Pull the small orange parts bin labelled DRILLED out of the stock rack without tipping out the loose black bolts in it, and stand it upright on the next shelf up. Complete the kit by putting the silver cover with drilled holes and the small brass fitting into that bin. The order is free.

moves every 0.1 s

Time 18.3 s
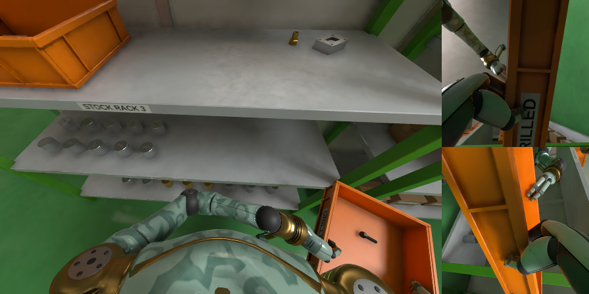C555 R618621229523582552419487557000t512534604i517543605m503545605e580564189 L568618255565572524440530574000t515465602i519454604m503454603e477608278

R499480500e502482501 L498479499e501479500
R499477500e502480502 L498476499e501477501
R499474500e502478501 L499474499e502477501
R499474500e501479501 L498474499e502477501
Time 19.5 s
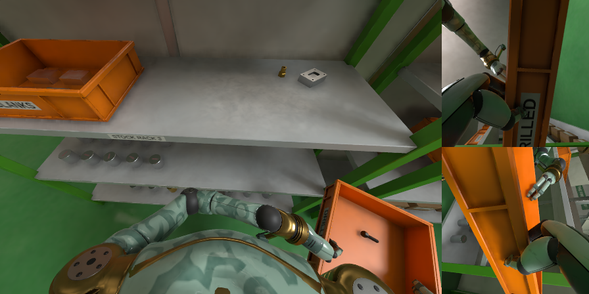C555 R618619229523582552419487557000t512534604i517543605m503545605e580563189 L568617255565572524440530574000t515465602i519454604m503454603e477608278

R499479500e502482501 L499479498m501509494e502479500
R498479500e502482501 L498478498e501479500
R498480500e503482502 L498479498e501479500
R498480500e503483502 L498480499e501479499
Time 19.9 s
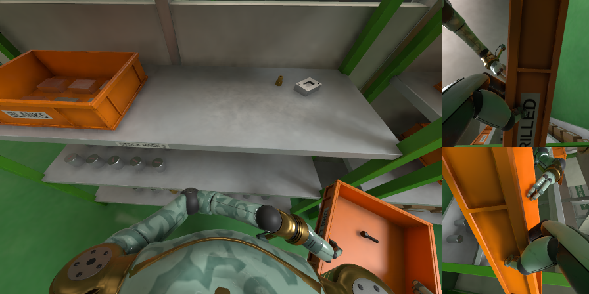C555 R618620229523582552419487557000t512534604i517543605m503545605e580563189 L568617255565572524440530574000t515465602i519454604m503454602e477608278

R498479500e503482502 L498478499e502478500
R498479500e503481502 L498478498e502479500
R499479499e503482502 L498479498e502480499
R499480499e503483502 L499479499e502479499
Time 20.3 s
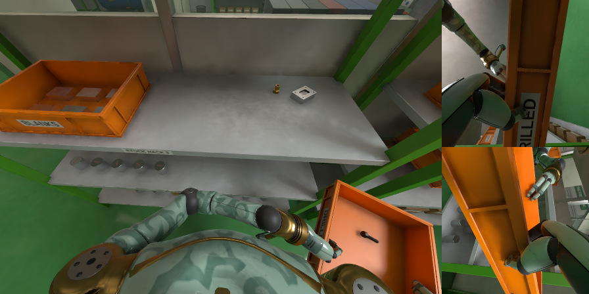C555 R617619229523582552419487557000t512534604i517544605m503545605e580562189 L568617255565572524440530574000t515465602i519454604m503454602e476607278

R499478500e503482502 L499477499e502478500
R498478500e503482502 L498478498e502478500
R498480500e503482502 L497479498e501479500
R498479500e503482502 L498478499e501479500
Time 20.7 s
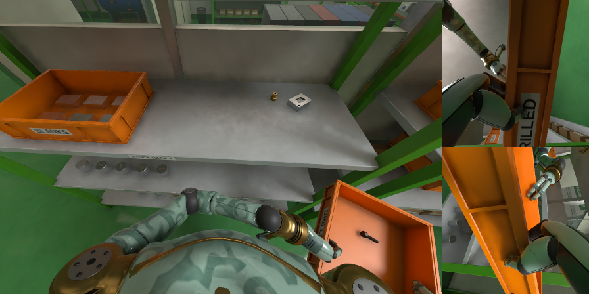C555 R617620229523582552419487557000t512534604i517543605m503545605e579562189 L568617255565572524440530574000t515465602i519454604m503454602e476607278

R498479500e503482502 L498479499e502479500
R498480500e503483502 L498480498e502480500
R498481500e503484502 L498480498e502480499
R498480499e503483502 L498479498e502479499
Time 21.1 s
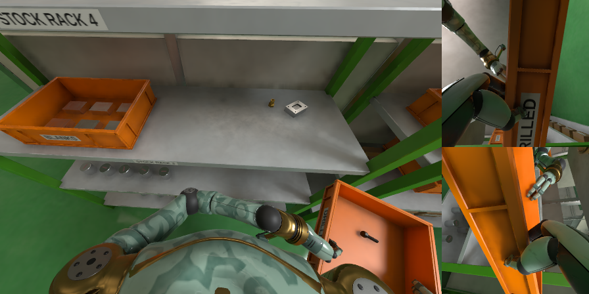C555 R617620229523582552419487557000t512534604i517543605m503545605e579563189 L568617255565572524440530574000t515465602i519454604m503454602e476608278

R498479499e503482502 L498478499e502478500
R498479500e503482502 L498478499e502479500
R499479500e503483502 L498479498e502479499
R499479500e503482502 L498479498e502478499
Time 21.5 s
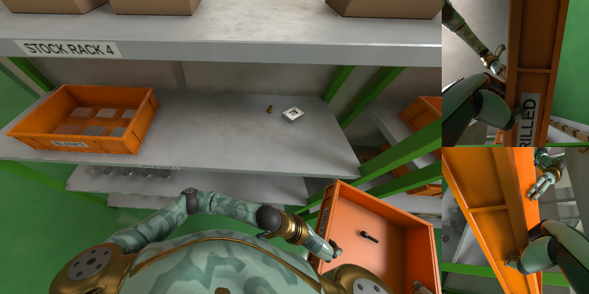C555 R617620229523582552419487557000t512534604i517543605m503545605e579563188 L568617255565572524440530574000t515465602i519454604m503454602e476608278

R498478500e503480502 L498477499e502477500
R498478500e503481502 L498477499e502478500
R498478500e503482502 L498478498i497517491m501510493e502479500
R498479500e503483502 L498479498e502479500
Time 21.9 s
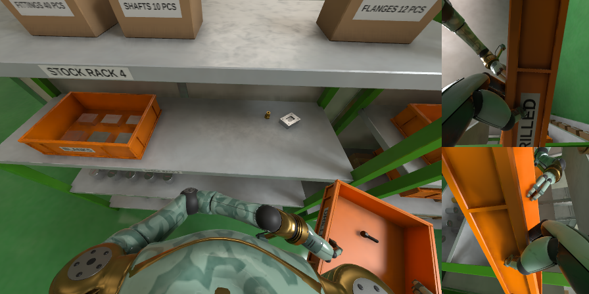C555 R617619229523582552419487557000t512534604i517543605m503545605e579562189 L568617255565572524440530574000t515465602i519454604m502454602e476607278

R498480499e503483502 L498479498e502479500
R498481499e504483502 L498480498t504473484i498516492m503512492e502480499
R498482500e504484502 L498482498e501480499
R498485500e505486502 L498485499t504472483m502511493e501481498
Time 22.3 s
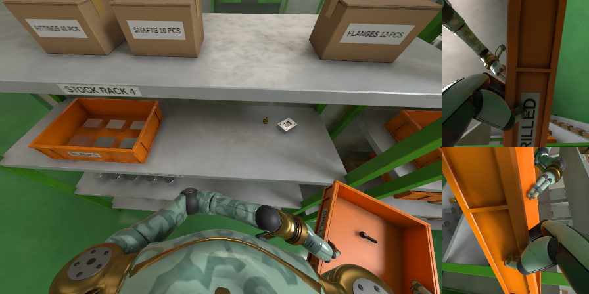C555 R617620229523582552419487557000t512534604i517543605m503545605e579564188 L568618255566572524440530574000t515465602i518454604m506454602e476608278

R498488500e504489502 L498487499i499515493m499506496e501485498
R498491500 L498490499e502491499
R498494500 L498494498i500514493m500508495e503495500
Lt503473484i502512495
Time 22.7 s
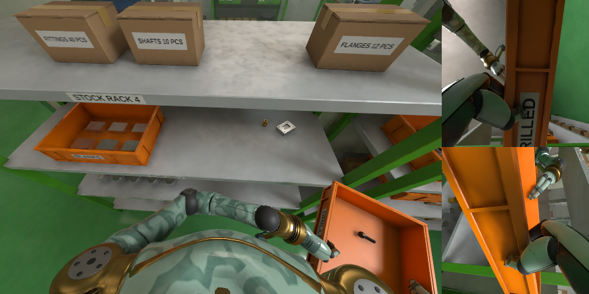C555 R617621229523582552419487557000t512534604i517543605m503545605e580563189 L568619255566572524440530574000t515464602i514453604m505453603e476607278

hold
Lt503474484i502513494
R497499499
Li500515493
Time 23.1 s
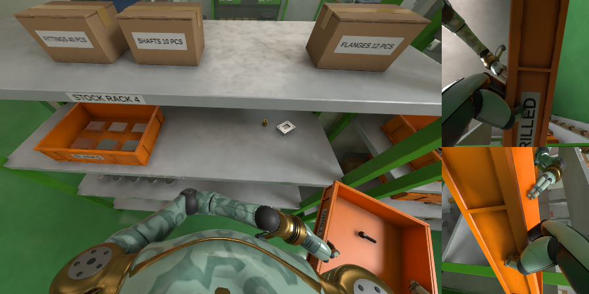C555 R617621229523582552419487557000t512534604i517543605m503545605e579563189 L568619255566572524440530574000t515464602i518453604m505453603e475607278

R496498503500499500500 L496498501i499516493
R493498510500498500500 L492498505500499499500
R489498518500496500500 L486498510500496499500i503512495
R484498527500494500500 L480498515499494499500i501514494
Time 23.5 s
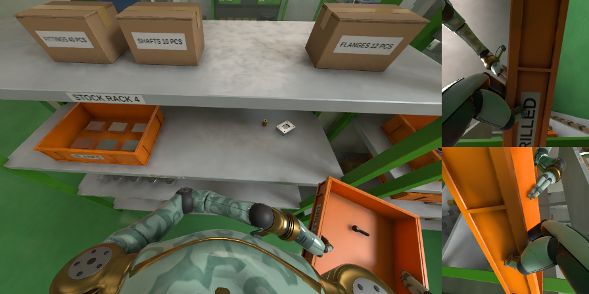C555 R614621235521582553416487553000t512534604i517543605m503545605e579562189 L564618258565571526437530572000t516464602i517453604m505453603e472608279

R480498534500493500500 L476499520499493499500i500515493
R477498540500492500500 L472498524500492499500
R475498544500491500500 L470498526500492499500
R475498545501491500500 L470499527500491499500
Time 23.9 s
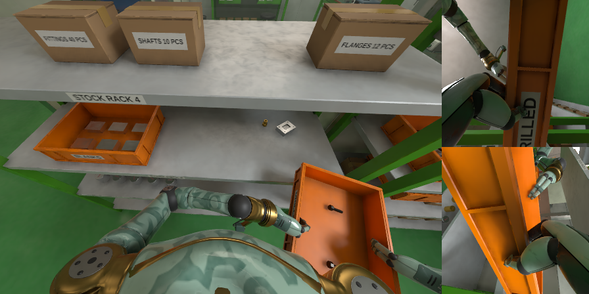C555 R605621253514583555410487542000t512534604i517543605m503545605e583560192 L552618270561571534429531563000t516464602i516453604m505453603e461610281

R474498545501491500500 L471499527500491499500
R474498544501491500500 L471499527500491499500
R474498544501491500500 L471498526500491499500
R473498544500491500500e521502530 L471499526500491500500
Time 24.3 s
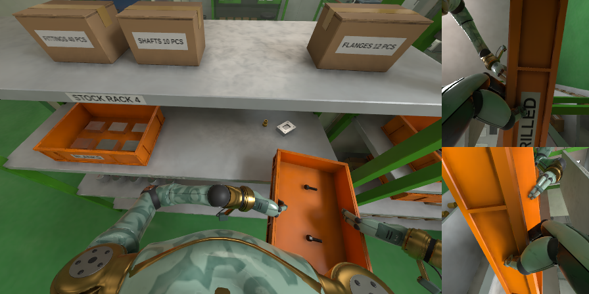C555 R595621273506582556405488529000t512534604i517543605m503545605e591561200 L540618282556571542421531552000t516464602i516453604m505453603e448611281

R472498544500491500500e521504534 L471499527500492500500
R472499544501492500500e519509536 L471499528500492499500
R472498544501492500500 L472499528500492499500
R472498544501492500500 L472498528500492499500
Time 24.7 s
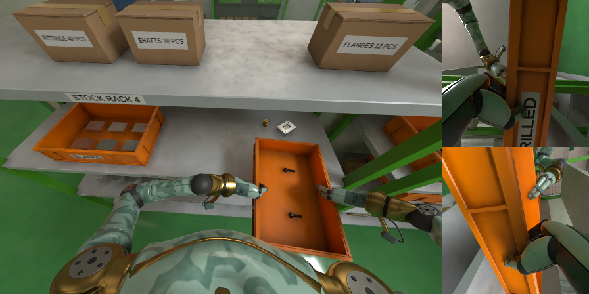C555 R583621292499583556402488516000t512534604i517543605m503545605e599563215 L528618295550572549415531542000t516464602i516453604m505453603e435607280

R471498544501493501500 L472498528501492499500
R471498543501493501500 L472499528501493499500t501474484
R471498542501493500500 L473499529500493499500
R471498543501494500500 L473499530500493499500
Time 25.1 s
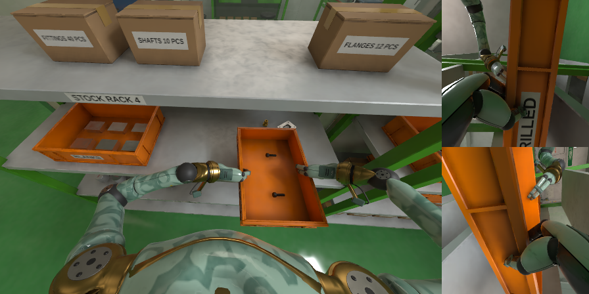C555 R573621309493582556401487506000t512534604i517543605m503545605e603573233 L517618306545572553411531533000t515464602i516453604m505453603e425602278

R471498542501495500500 L473499530501494499500
R470498541501495500500 L473499530501495499500
R470498541500495500500 L473498530500495499500
R470498540500496500500 L473498531500495499500
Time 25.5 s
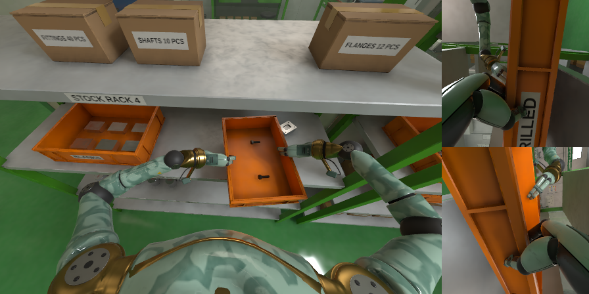C555 R560621330487583555401487497000t512534604i517543605m503545605e598580253 L504618321540572557408531525000t515464602i516453604m505453602e418596277

R470498539501497500500 L473498532501496500500
R470498537501498500500 L472498533
R470499536 L472499534501499499500
R470500534 L472501535501500499500
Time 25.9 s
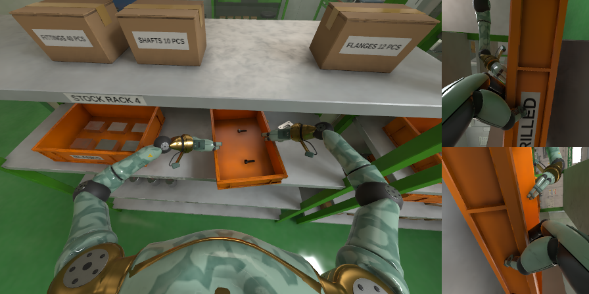C555 R548621347486583554401487494000t512534604i517543605m503545605e586582271 L492618337538572558407531522000t515464602i516453604m505453602e417593277

R472502530501503499500 L472503535501502499500
R475507523501505499500 L475507532501504499500
R480510515501506500500 L480511527500506499500
R486512508501506500500 L486511519500506499500
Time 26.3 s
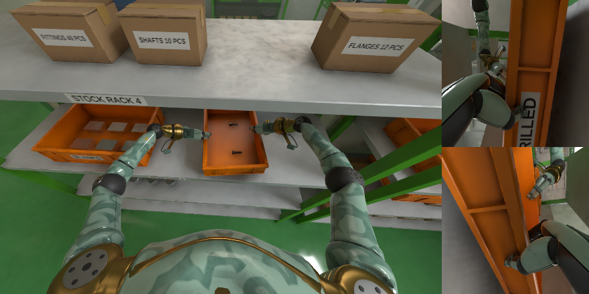C556 R538625357490582556401487501000t512534604i517543605m503545605e574583280 L483623351542572555409532528000t515464602i516453604m505453602e426594281

R492512502501505500500 L493511510501504500500t500474484m499509494
R496512498 L498511503501502500500
R499511495 L500510498
R499510495 L501509496
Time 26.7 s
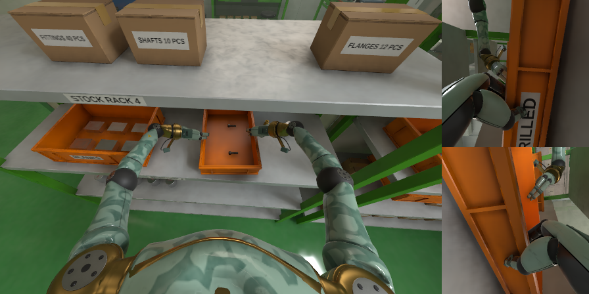C556 R537631358491582556401487504000t512534604i517543605m503545605e570586281 L481628354543572555410531531000t515464602i516453604m505453602e432595285

R499507495500501500500 L501507495
R499503495 L501503494
Rt505522490i499486493m501493496 L501500495t500483492i500509497m500506497
Rt501504499i500498499m500499499 Lt500497499i500502500m500501500
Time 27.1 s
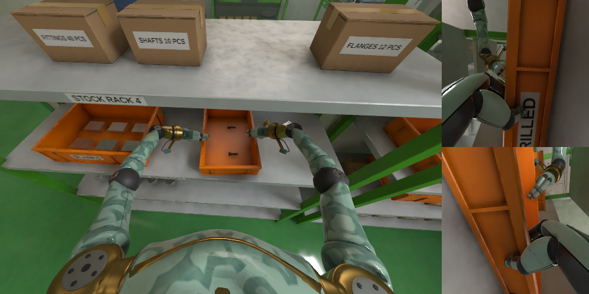C555 R537633359492582556401487504000t512534604i518543605m503545605e568587282 L481630354543572555410531530000t515464602i516453604m505453602e434595286

Rt500499500i500501500m500501500 Lt500501500i500499500m500499500
Rt500498500i500503500m500503500 Lt500502500i500498500m500497500
Rt501498499i500504500m500504500 L501501496t500502500i500497500m500496500
Rt501495499i499507500m500506500 Lt499508500i500493500m500493500
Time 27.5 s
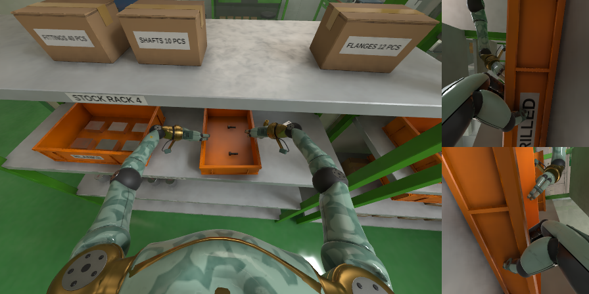C555 R537633359492582556401487504005t511530604i518546605m503548605e568587282 L481630354544571555410531531005t515467602i516450605m505450603e435595287

Rt501486499i499514500m500513500 Lt499516501i501487500m500490501
Rt501486500i500513500 Lt498516502i501487500m499492502
Rt501491500 Lt499510502i501494501m499495502
L500498495t499503501i501499501m499497501
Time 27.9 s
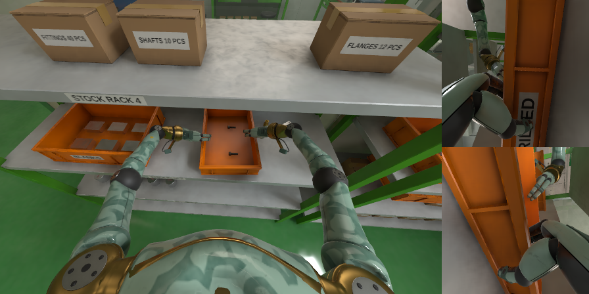C555 R537633359492582556401487504031t513517604i517560605m503561605e568587282 L481630354544571555410532531032t513483604i517437605m504440605e435595286

hold
hold
Ri500501500
hold
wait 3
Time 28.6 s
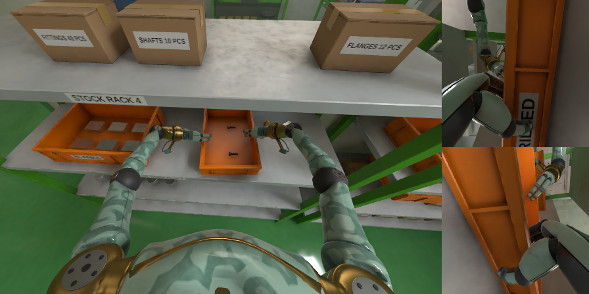C555 R537633359492582556401487504033t513516604i518562605m503561605e568587282 L481630354544571555410532531032t513483604i517438606m504438605e435595286

R500498494 L501499495
R501497493 L501498494
hold
hold
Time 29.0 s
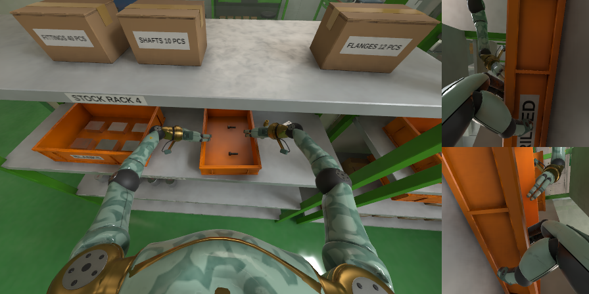C555 R537632358492582556401487504033t513516604i518562605m503561605e570587281 L481630353544571555410531531032t513483604i517438606m504438605e434596286

hold
R500489496t500497500i500503500m501504500 L500490496t500504500i500497500m500497500
R501479496t500496500i500505500m501506500e501494501 L499480496i500496500m500496500
R502470495 L498472496t500505500i500495500m500495500
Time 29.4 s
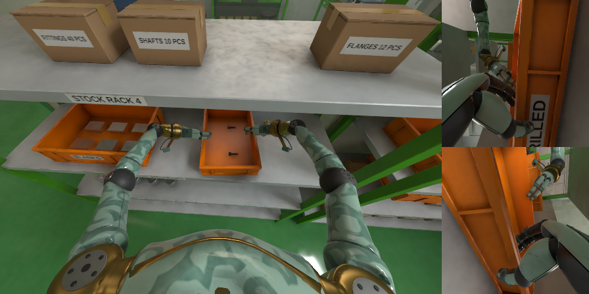C555 R537628358492582556401487504037t513515604i518564605m504564605e571585281 L481626353544571555410531531036t513485604i518436606m503436605e431594285

R502466495500501499500t500496500i500504500m500504500 L498468496t500503500i500498500m500498500
R507469495502503495500t500496500i500504500m500503500 L494469493500498501500
R514476495504507491500t500496500i500504500m500503500 L488473489500495503500t500499500i500501500m500501500
R526485496509514490500t500491500i500509500m500509500 L477480484500490504500
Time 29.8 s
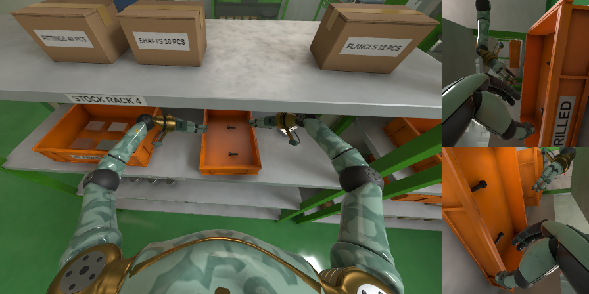C555 R543615358505580560401496513048t513509604i518570605m504569605e578577278 L476612351538573557408528525040t512487604i518434606m503434605e423589283

R536490498514520492500t500496500i500503500m500503500 L468486478500486506500t500497500i500503500m500503500
R539489501518520497500t500490500i500509500m500510500e522497481 L461488474499482508500t501493499i500505499m500502500
R538487504518518502500t500497500i500502500m500503500 L458488474498480509500t500497500i500503500m500503500
R535486507515517505500t500490500i500510500m500510500 L459489477498479510500t500494499i500505499
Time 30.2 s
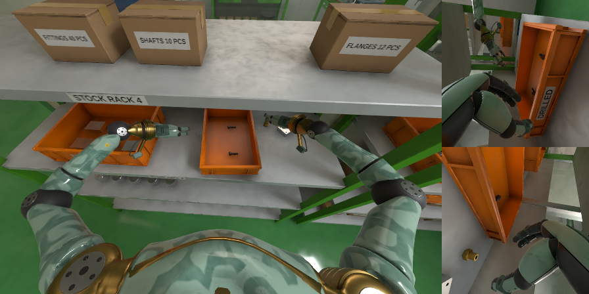C555 R561609361526563573409492540064t512501604i518577605m504578605e589574270 L458607341511577563401517498032t513482604i517438605m504437605e406582269

R530485511510516504500 L461491481498479510500t501486497i500510498m500505499
R527484517502520502500 L465493486498479509500t500498500i500502500m500501500
R524483521494525500500 L471495489499481508500t500505501i500496501
R517484515491526500500 L479497493499486507500
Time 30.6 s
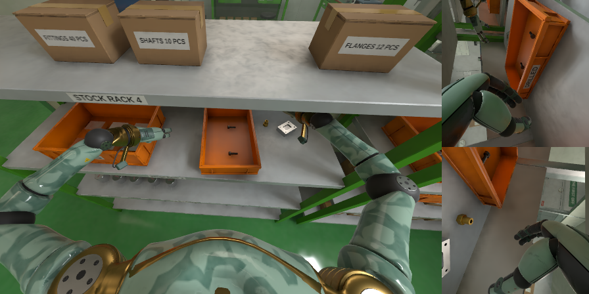C555 R572603368544562565423489563078t512494604i518585605m504584605e586573273 L444604336485577562404505471025t513478603i518442605m504439605e399575258

R509487506490523500500 L486498496499491505500
R505491501492516500500 L493499497499495502500
R503494498495510500500
R502497496497506500500 L502499497
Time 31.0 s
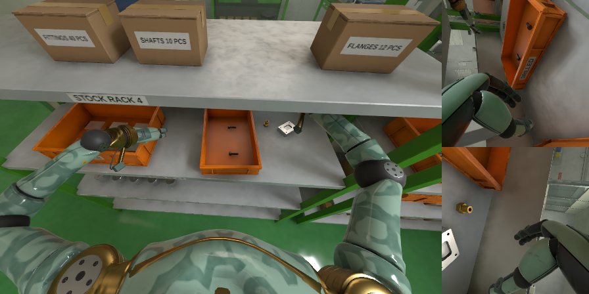C555 R576599369558569543442498582078t512494604i518585605m504584605e580568278 L440604335477578559407500463032t513483604i518439605m503439605e400574256

hold
hold
hold
R500501498
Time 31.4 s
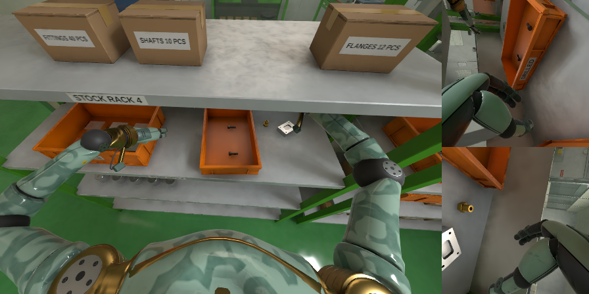C555 R576599369559569542443499582078t512494604i518585605m504584605e579568279 L440604335477577559407500463032t513483604i518439605m503439605e399574256

hold
L501500499
L501501500
L501501500
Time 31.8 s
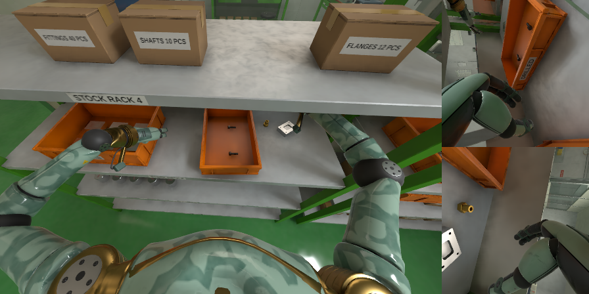C555 R576599369559569542443499582078t512494604i518585605m504584605e579568279 L440604335477578559407500463032t513483604i518439605m503439605e400574256

hold
hold
Re496505503
R501505497 L501504499
R500512498e496514503 L501512499e502513504
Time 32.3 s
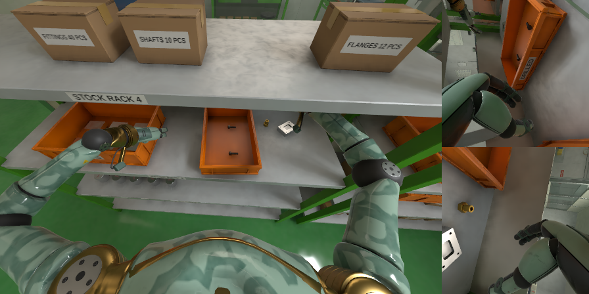C555 R576599369559569542443499582078t512494604i518585605m504584605e579569279 L440604335477578559407500463032t513483604i518439605m503439605e400574256

R500519498e496519503 L501519498e501519503
R500522498e497521502 L500522498e501521503
R501520497e497520502 L500519499e501519504
R500520497e497520502 L501519499e501520504
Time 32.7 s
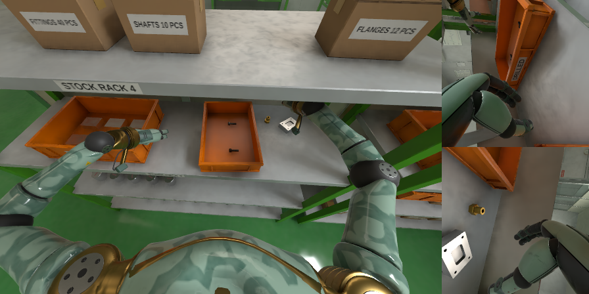C555 R576601369559569542443499582078t512494604i518585605m504584605e579570279 L440606335477578559407500463032t513483604i518439605m503439605e400575256

R500519497e496521502 L501519498e501522504
R501519497e496522503 L501520498e501523504
R501521498e496523502 L501521498e501524504
R500523498e496523503 L501522498e502524504
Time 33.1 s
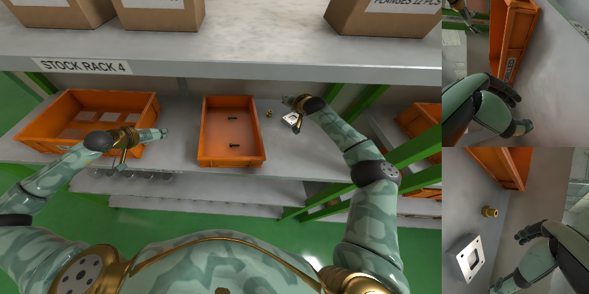C555 R576600369559569542443499582078t512494604i518585605m504584605e579571279 L440606335477577559407500463032t513483604i518439605m503439605e400576256

R500520498e497521502 L501520499e501521504
R500516497e497518502 L501516499e501519504
R500510497e497515502 L501509498e501517504
hold
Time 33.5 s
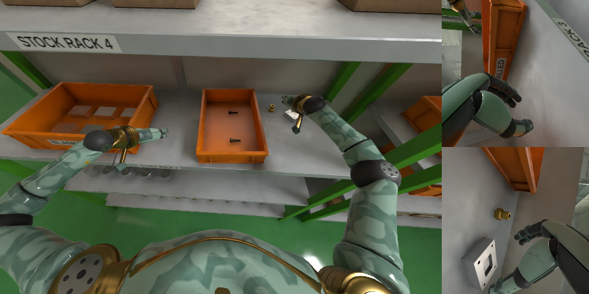C555 R576599369559569542443499582078t512494604i518585605m504584605e579569279 L440605335477578559407500463032t513483604i518439605m503439605e400574256

hold
hold
hold
R501501498
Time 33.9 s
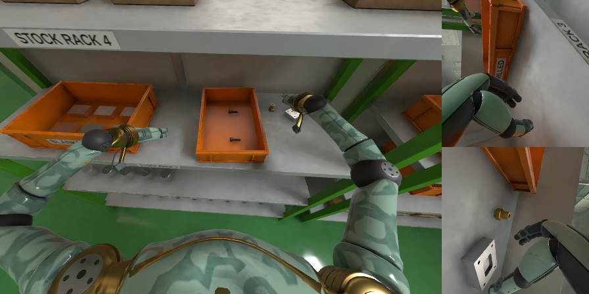C555 R576599369559569542443499582078t512494604i518585605m504584605e579569279 L440604335477578559407500463032t513483604i518439605m503439605e400574257

R502504499
R505510501
R508515503 L501500499
R510519504
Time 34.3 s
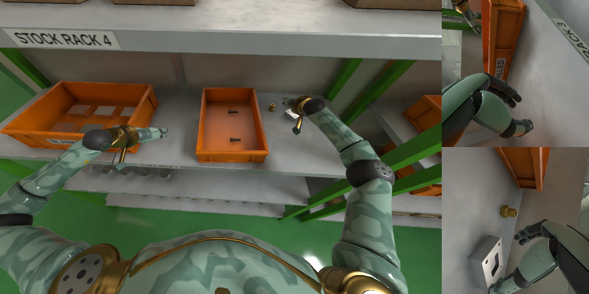C555 R578604371559569542443499582078t512494604i518585605m504584605e578571280 L440604335477578559407500463032t513483604i518439605m503439605e400575257

R510520504501501500500
R508517503
R507514502t500507500i500494500m500495500
R506512501500500500500
